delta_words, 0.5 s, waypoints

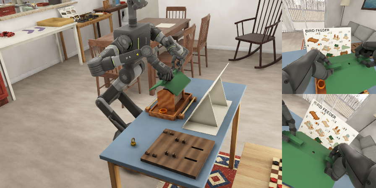R 106 653 1469, 6 99 9, 88 -1 -48, 3, tips 18 33 107, 18 58 109, 7 45 62, -10 43 56, -22 41 51. L 181 636 1607, -30 77 -57, -88 1 48, 1, tips 16 -36 124, 16 -59 125, 7 -45 63, -10 -43 56, -22 -42 51. Base. Camera 860, -3 44 90, 100 8 0

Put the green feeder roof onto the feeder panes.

R right 3 down 2 tipaway 0 close 3t502511495i502488493m500499501r500500500l500500500 L right 2 down 2 away 2 tipaway 0 close 1t501484494i502517493m500501502r500500501l500500500 B500501500
